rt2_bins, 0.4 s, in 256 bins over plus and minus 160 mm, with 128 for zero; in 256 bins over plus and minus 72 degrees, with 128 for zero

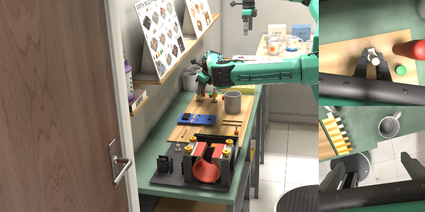R 517 -398 306, 0 0 -100, 0 -100 0, 110. L 691 -45 64, 40 -11 -91, -26 -97 0, 16. Base. Camera 69 1851 849, 38 -84 -39, -92 -38 -7

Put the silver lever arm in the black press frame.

0 128 128 128 128 128 128 0 128 128 154 128 128 128 253 128 128 128
